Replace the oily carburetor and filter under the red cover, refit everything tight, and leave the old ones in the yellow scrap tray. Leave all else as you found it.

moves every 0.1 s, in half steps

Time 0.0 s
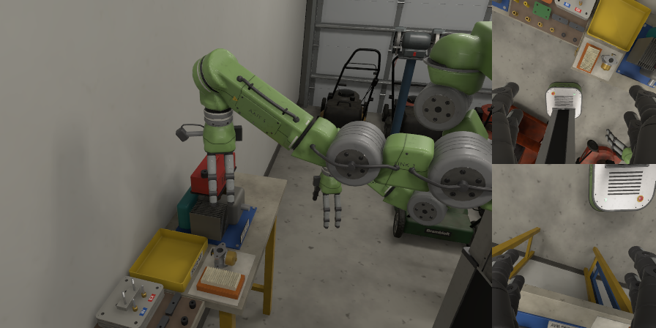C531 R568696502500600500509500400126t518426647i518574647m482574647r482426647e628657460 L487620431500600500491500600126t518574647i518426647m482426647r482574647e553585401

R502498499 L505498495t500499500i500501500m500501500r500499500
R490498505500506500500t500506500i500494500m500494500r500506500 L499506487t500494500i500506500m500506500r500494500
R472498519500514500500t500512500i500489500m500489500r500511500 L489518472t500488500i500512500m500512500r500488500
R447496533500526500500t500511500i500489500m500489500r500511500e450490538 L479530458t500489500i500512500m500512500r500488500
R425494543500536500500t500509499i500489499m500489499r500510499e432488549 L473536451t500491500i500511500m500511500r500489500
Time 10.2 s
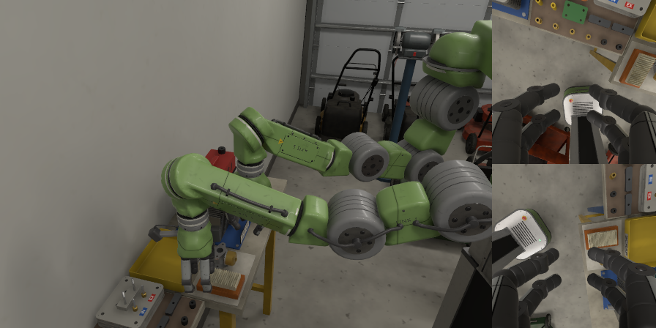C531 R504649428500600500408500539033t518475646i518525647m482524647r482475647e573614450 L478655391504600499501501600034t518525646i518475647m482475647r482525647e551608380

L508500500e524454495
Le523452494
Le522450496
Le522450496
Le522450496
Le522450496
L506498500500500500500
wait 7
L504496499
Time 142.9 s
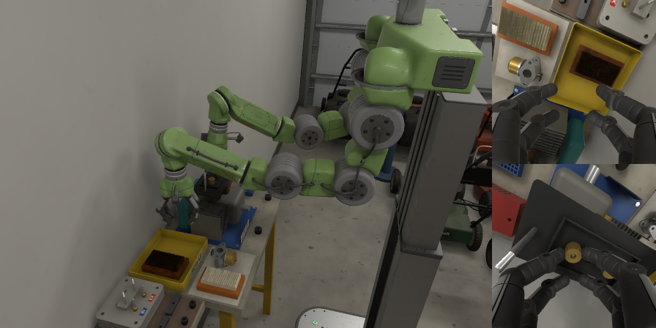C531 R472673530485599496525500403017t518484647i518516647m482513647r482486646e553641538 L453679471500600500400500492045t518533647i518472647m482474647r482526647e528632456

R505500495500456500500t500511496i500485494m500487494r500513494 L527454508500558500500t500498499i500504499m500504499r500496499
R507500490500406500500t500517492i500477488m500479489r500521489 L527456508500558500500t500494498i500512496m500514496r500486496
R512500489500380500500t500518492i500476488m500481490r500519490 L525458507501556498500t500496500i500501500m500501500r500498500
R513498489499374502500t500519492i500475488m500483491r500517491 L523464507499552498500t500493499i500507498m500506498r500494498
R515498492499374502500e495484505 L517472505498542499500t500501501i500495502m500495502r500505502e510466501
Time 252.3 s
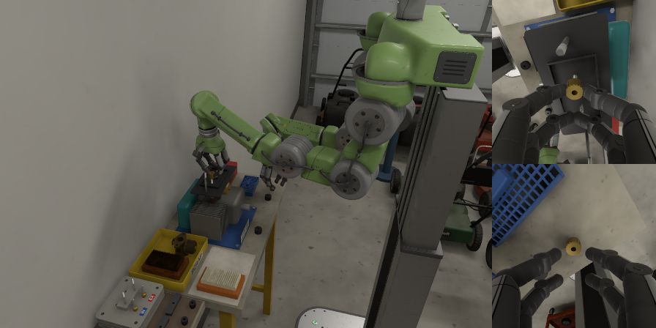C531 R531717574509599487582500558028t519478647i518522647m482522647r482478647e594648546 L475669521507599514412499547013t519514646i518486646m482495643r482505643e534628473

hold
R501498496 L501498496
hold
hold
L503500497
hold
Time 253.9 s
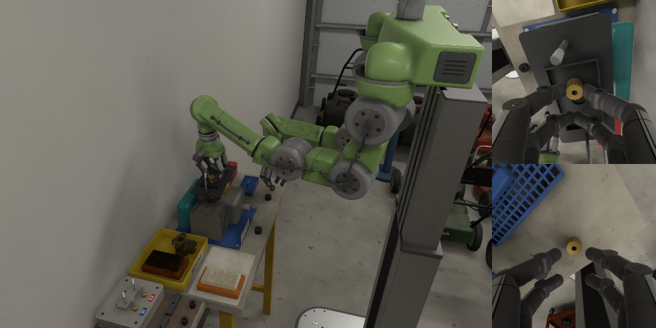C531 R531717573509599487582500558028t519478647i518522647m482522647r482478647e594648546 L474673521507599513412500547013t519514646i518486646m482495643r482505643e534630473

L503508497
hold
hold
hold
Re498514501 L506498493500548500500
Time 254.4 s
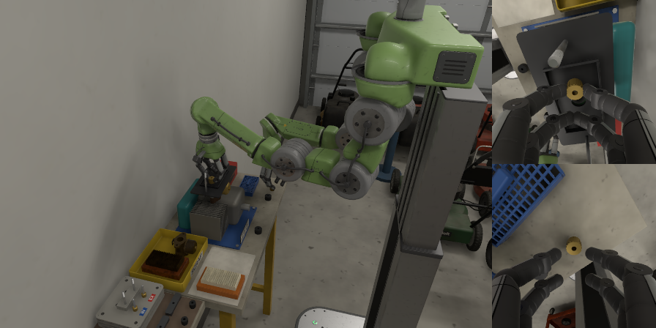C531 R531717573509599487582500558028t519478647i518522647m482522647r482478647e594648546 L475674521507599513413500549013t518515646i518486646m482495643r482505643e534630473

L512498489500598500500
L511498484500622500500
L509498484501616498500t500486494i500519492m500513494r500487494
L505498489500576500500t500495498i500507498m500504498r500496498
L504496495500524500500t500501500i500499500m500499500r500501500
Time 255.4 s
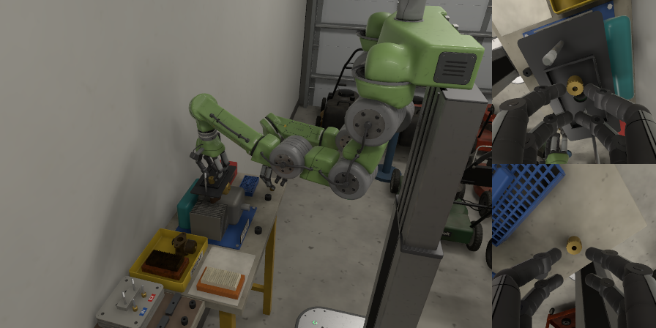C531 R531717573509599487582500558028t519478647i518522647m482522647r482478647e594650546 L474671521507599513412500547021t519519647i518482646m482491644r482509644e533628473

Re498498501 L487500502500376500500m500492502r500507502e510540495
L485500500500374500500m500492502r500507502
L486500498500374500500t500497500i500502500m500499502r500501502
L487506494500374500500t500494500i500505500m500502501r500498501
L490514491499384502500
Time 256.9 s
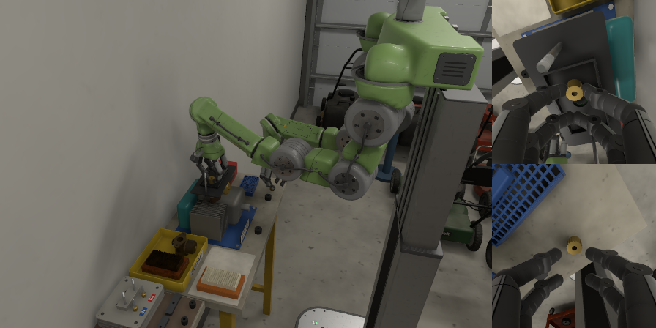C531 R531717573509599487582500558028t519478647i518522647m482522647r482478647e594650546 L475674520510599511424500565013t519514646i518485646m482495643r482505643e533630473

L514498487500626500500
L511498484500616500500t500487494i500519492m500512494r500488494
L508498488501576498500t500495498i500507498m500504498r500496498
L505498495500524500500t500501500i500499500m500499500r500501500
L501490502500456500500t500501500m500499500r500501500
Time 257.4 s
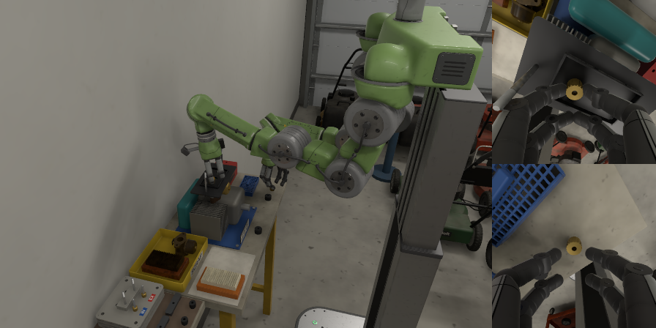C531 R531717573509599487582500558028t519478647i518522647m482522647r482478647e594650546 L476674518515599503476500597016t519516647i518484646m482493644r482507644e532621475

L499484510500404500500t500501500i500498500m500498500r500502500
L493486510500378500500t500502500i500498500m500498500r500502500
L491494508500374500500t500502500i500497500m500497500r500503500
L488498505500374500500i500499500m500498500r500502500
Re498498501 L486498504499376502500m500495501r500505501e512536495
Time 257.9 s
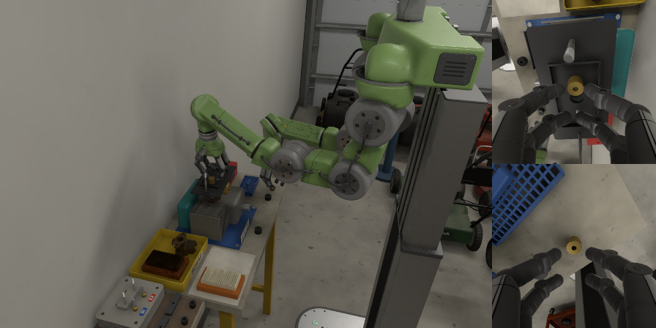C531 R531717573509599487582500558028t519478647i518522647m482522647r482478647e594650546 L474671521504599515403500526022t519519647i518482646m482490644r482510644e533632473

L485500500499376502500t499500500m500493502r500507502
L487500496500374500500t499496500i500502500m500497503r500503503
L488506492502374501500t499494500i500504500m500500502r500500502
L490514493502382501500t500494500i500504500r500497501
L493512494500424500500t500499499i500504500m500504500r500497500
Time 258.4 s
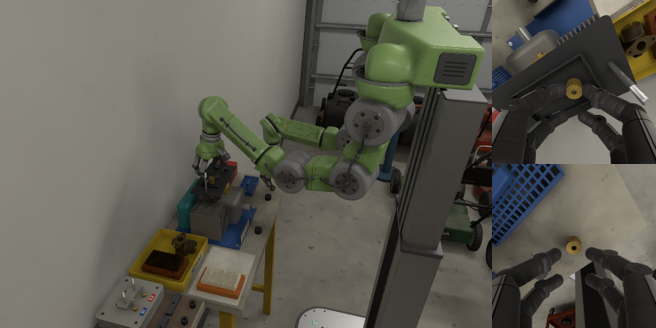C531 R531717573509599487582500558028t519478647i518522647m482522647r482478647e594650546 L469673520489599511430500428017t518516648i518484647m482487646r482513647e536641473

L501506498500478500500t500494498i500506498m500505498r500495498
L508502502500544500500t500487494i500516493m500514493r500486493
L511500505500596500500t500481491i500525488m500521488r500478488
L515500504500620500500t500480491i500525488m500519490r500481490
L518498503500624500500
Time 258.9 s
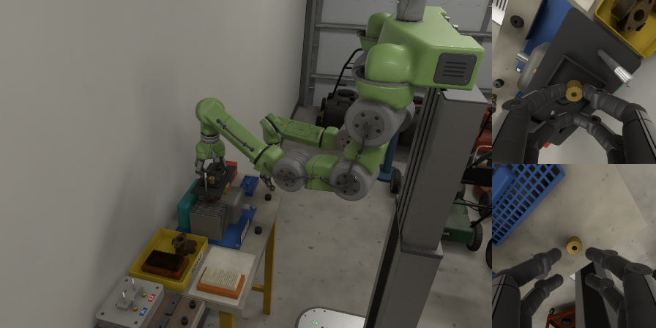C531 R531717573509599487582500558028t519478647i518522647m482522647r482478647e594650546 L472674521497599515402500481013t518514646i518486646m482494643r482505643e535639473

L518498501500626500500
L520498497500626500500
L519498493500626500500
L517498490501626498500
L514500487501624498500
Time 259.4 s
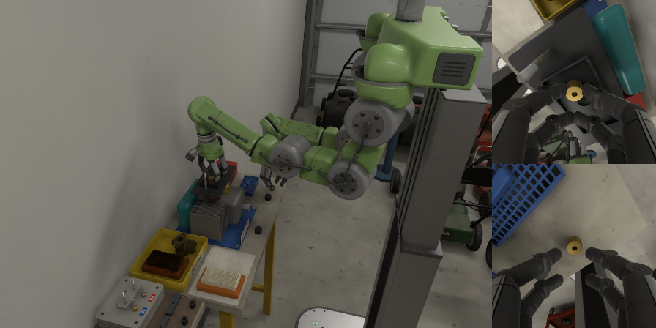C531 R531717573509599487582500558028t519478647i518522647m482522647r482478647e594650546 L475674519513599509440500580013t519514646i518486646m482495643r482505643e533628474

L512498487500616500500t500485494i500518492m500513494r500487494
L509498490500576500500t500495498i500507498m500504498r500496498
L508498494500530500500t500501500i500499500m500499500r500501500
L507500498500506500500t500501500i500499500m500499500r500501500
L505500497t500501500i500499500m500499500r500501500
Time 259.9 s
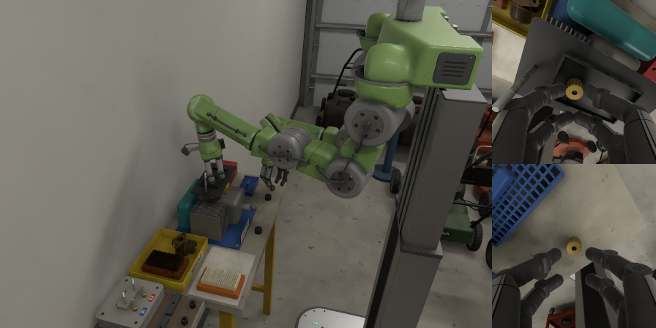C531 R531717573509599487582500558028t519478647i518522647m482522647r482478647e594650546 L477674518515599503482500598018t519517647i518483646m482493644r482507644e532622475

Lt500502500i500498500m500498500r500502500
Lt500502500i500498500m500497500r500503500
Lt499502500m500498500r500502500
L499496502500480500500i500500499
L498488508500434500500t500500499i500500499m500494502r500506502
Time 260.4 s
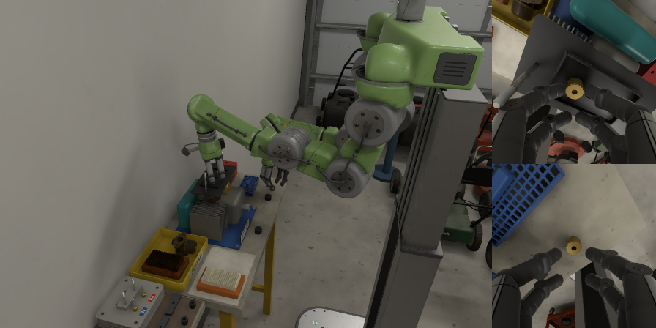C531 R531717573509599487582500558028t519478647i518522647m482522647r482478647e594650546 L477674518515599503477500597022t518520647i518482646m482490644r482510644e532622475

L495484511500394500500i500499500m500493502r500508502
L493488510500378500500t500499500i500499501m500493502
L490496507500376500500m500495501r500505501
L488500505500374500500m500497501r500503501
Re498498501 L487498502500374500500m500498501e511536497
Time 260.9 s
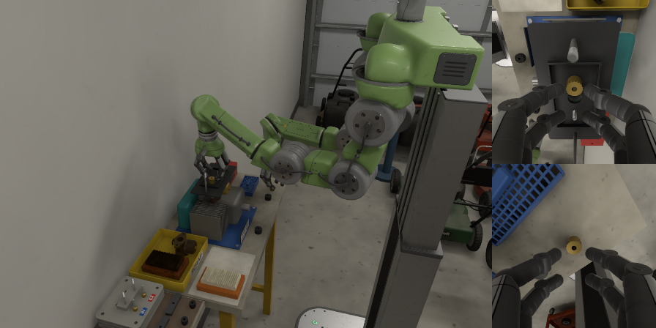C531 R531717573509599487582500558028t519478647i518522647m482522647r482478647e594650546 L473672521503599515402500519022t518519647i518481647m482482646r482518646e533633473

L485498500500376500500
L487502496500374500500t500495500i500504500m500503500r500496500
L488510492500374500500i500505500m500505500
L490514491499394502500t500495500i500505500m500505500r500495500
L496510493500438500500t500500499i500502500m500505500r500496500
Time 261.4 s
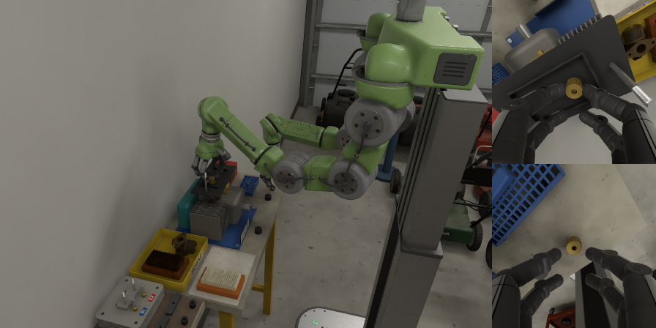C531 R531717573509599487582500558028t519478647i518522647m482522647r482478647e594649546 L469674520488599510432499427016t518515647i518484647m482486647r482514646e535641474

L502504499500498500500t500496498i500504498m500503499r500497499
L510500503500562500500t500489496i500515494m500512495r500489495
Re498508501 L513500504500604500500t500482493i500523489m500520490r500480490
L518500503500622500500t500480491i500526487m500521489r500479489
L518500501500626500500i500527487
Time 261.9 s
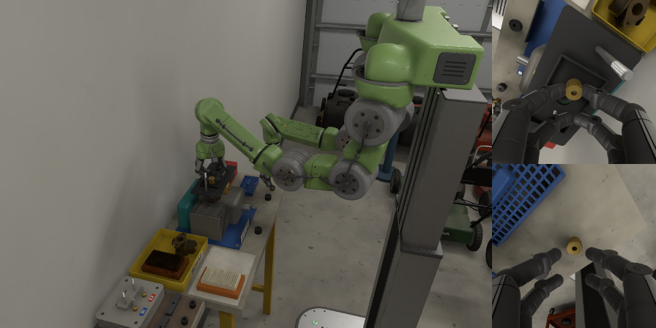C531 R531717573509599487582500558028t519478647i518522647m482522647r482478647e594650546 L472674521498599515401500488013t518514646i518485646m482495643r482506643e535639473

L520498497500626500500
L519498493501626498500r500484492
L515498490501624498500
L514498487500626500500
L511498484502624501500
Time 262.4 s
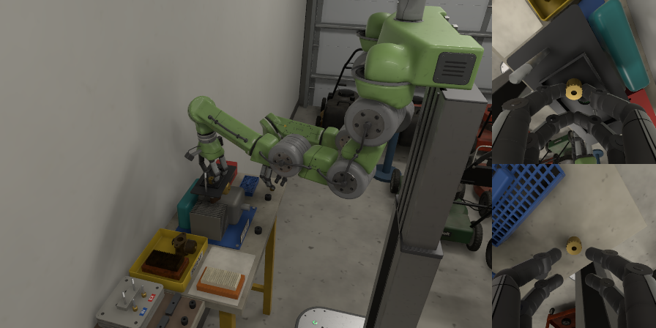C531 R531717573509599487582500558028t519478647i518522647m482522647r482478647e594650546 L476674520513599508446500584013t518514646i518485646m482495643r482505643e532628474

L508498486500606500500t500488495i500517493m500510495r500490495
L505498491500562500500t500498499i500503499m500502499r500498499
L502496499500504500500t500501500i500499500m500499500r500501500
L499488504500438500500t500502500i500499500m500499500r500501500
L495484509500394500500t500502500i500499500m500498500r500502500
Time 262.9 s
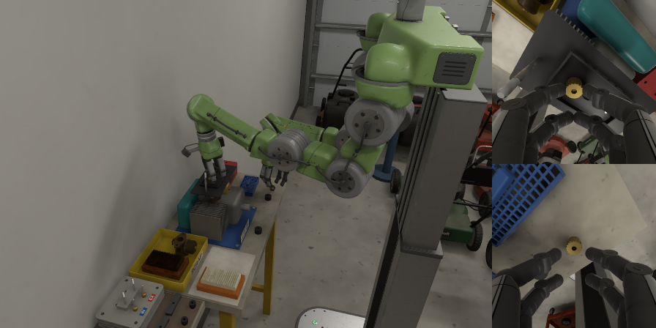C531 R531717573509599487582500558028t519478647i518522647m482522647r482478647e594650546 L476673519514599507454501589018t518517647i518483647m482493644r482507643e532624475

L493488510501378502500t500502500i500498500m500498500r500502500
L491494508499374502500t500502499i500497499m500497500r500503500
L488498505500374500500t500501500i500498500m500495501r500505501
Re498498501 L487498502500374500500t500501500i500499500m500493502r500507502e507534498
L485500500500374500500m500493502r500507502
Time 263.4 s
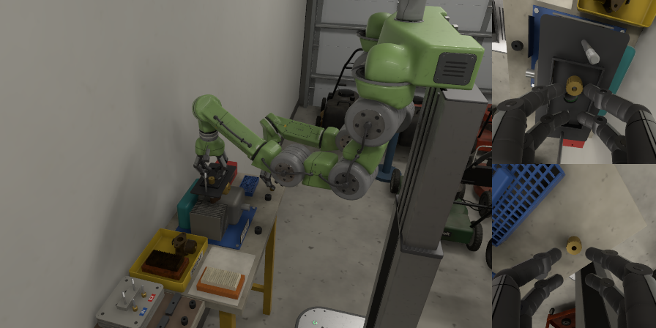C531 R531717573509599487582500558028t519478647i518522647m482522647r482478647e594650546 L472672521499599515400500497022t518519646i518480647m482486645r482514645e534635473

L487502496502376501500t500496500i500504500m500500502r500500502
L488510492502376501500t500495500i500505500m500502502r500499502
L492514491500392500500t500495500i500505500m500503501r500497501
L495510495500438500500t500498500i500502500m500501500r500499500
L502502499500498500500t500492496i500511495m500511495r500489495
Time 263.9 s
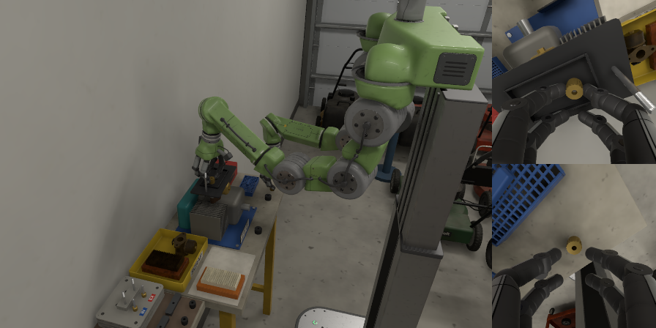C531 R531717573509599487582500558028t519478647i518522647m482522647r482478647e594650546 L469674520488599510434500425016t518516647i518484647m482487647r482513646e536642474

L510500503500562500500t500485493i500521490m500520490r500481490
L513500506500604500500t500482491i500525488m500522488r500478488
L515498504500622500500m500516491r500484492
L518498501500626500500t500482492m500516491r500483492
L520498497500626500500i500525488
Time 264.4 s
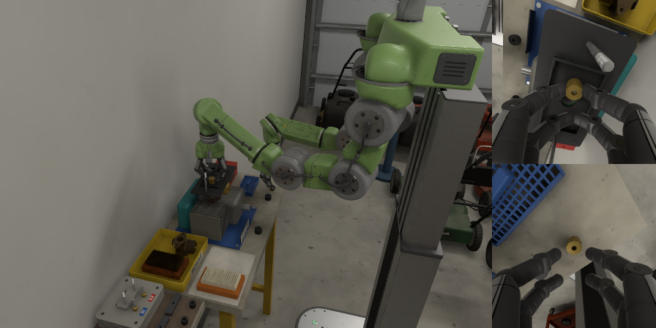C531 R531717573509599487582500558028t519478647i518522647m482522647r482478647e594650546 L473674521501599515400500510013t519514646i518485646m482495643r482505643e534637473

L518498495500626500500
L515498490500626500500
L514498487500626500500
L511498484500624500500
L508498486500606500500t500489496i500515494m500510495r500490495
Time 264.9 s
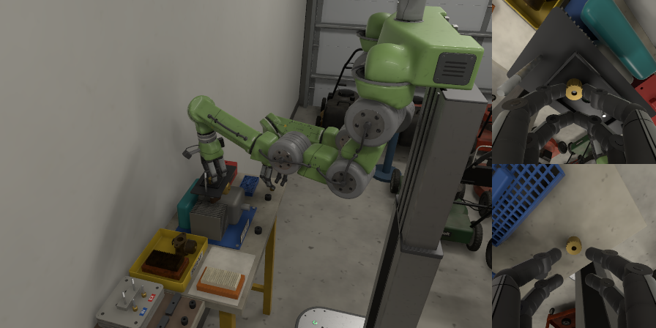C531 R531717573509599487582500558028t519478647i518522647m482522647r482478647e594650546 L476674519514599507455500589013t519514646i518485646m482495643r482505643e532626474

L505498491500562500500t500498499i500503499m500502499r500498499
L502494499500504500500t500501500i500499500m500499500r500501500
L498488506500438500500t500502500i500499500m500499500r500501500
L495484509500394500500t500502500i500499500m500499500r500502500
L493488510502378501500t500502500i500498500m500498500r500502500
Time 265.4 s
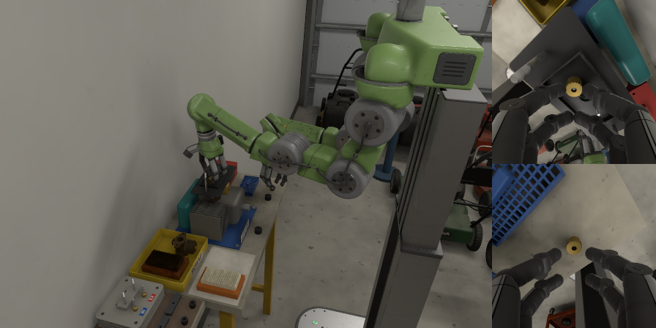C531 R531717573509599487582500558028t519478647i518522647m482522647r482478647e594650546 L475672520512599510435500576019t519517646i518483646m482492644r482508644e532626474

L491494508502376501500r500502500
L488500505500374500500m500495501r500505501
Re498498501 L487500502500374500500m500493502r500507502e509534498
L485500500500374500500t500501500m500492502r500508502
L487502496500376500500t500496500i500504500m500500502r500500502
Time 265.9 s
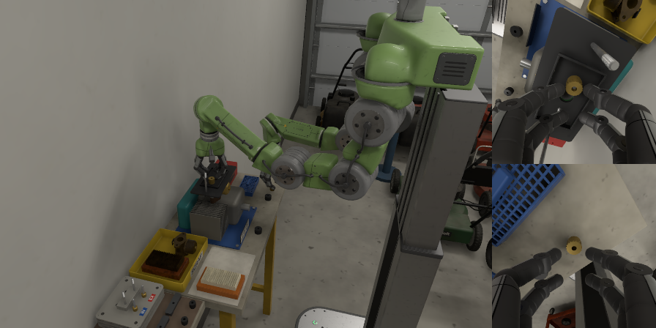C531 R531717573509599487582500558028t519478647i518522647m482522647r482478647e594650546 L471672521496599515403500475021t519518646i518481646m482485645r482515645e534637473

L488510492500374500500m500502501r500498501
L492514491500394500500t500496500i500505500m500503501r500497501
L498508493500440500500t500498499i500502499m500501499r500499499
L502502499500498500500t500491496i500512495m500510495r500490495
L508500502500560500500t500485493i500521490m500519490r500481490
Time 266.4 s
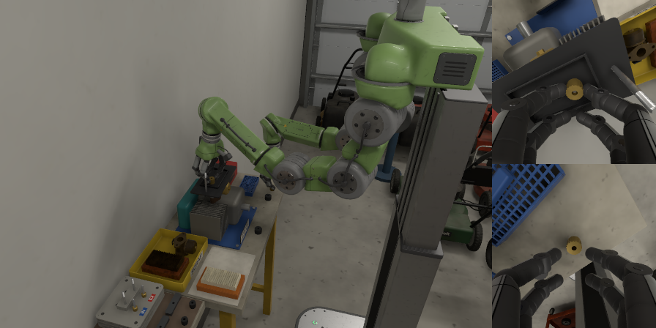C531 R531717573509599487582500558028t519478647i518522647m482522647r482478647e594650546 L469674520489599511428500431015t519516646i518485646m482492644r482508644e536642474

L513500506500604500500t500488495i500516494m500512495r500488495
L515498504500624500500
L518498501500626500500t500487495i500518493m500510496r500490496
L517498499500626500500t500485494i500521491m500513494r500487494
L518500495501626498500t500483492i500523489m500515492r500485492
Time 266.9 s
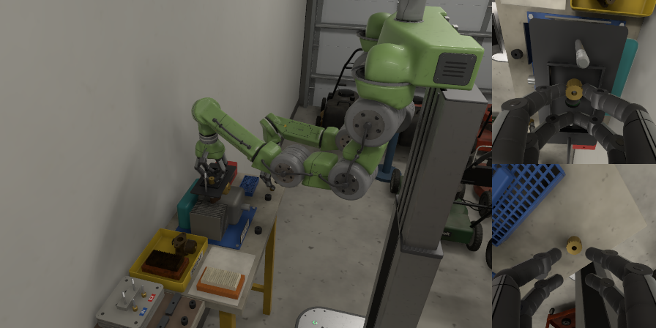C531 R531717573509599487582500558028t519478647i518522647m482522647r482478647e594650546 L474674521505599514405500532014t519514646i518485646m482495643r482506643e534636473

L515498490501626498500i500524489m500516492r500484492
L514498487502624501500
L512498487502626501500
L510498486500606500500t500490496i500515494m500510495r500490495
L507498491500562500500t500498499i500503499m500502499r500498499
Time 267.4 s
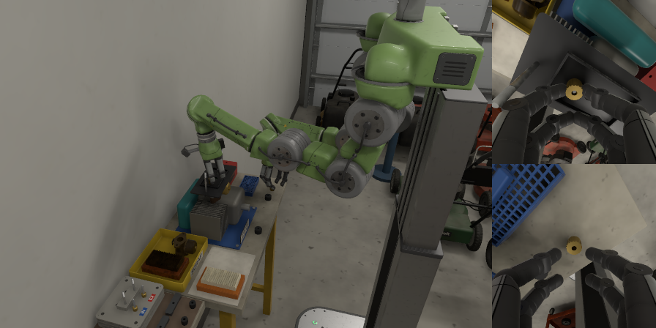C531 R531717573509599487582500558028t519478647i518522647m482522647r482478647e594650546 L476674518515599503477500597014t519515646i518485646m482495643r482506643e532624475

Lt500501500i500499500m500499500r500501500
Lt500501500i500499500m500499500r500501500
L502500499500500500500t500502500i500499500m500498500r500502500
Lt500502500i500498500
hold
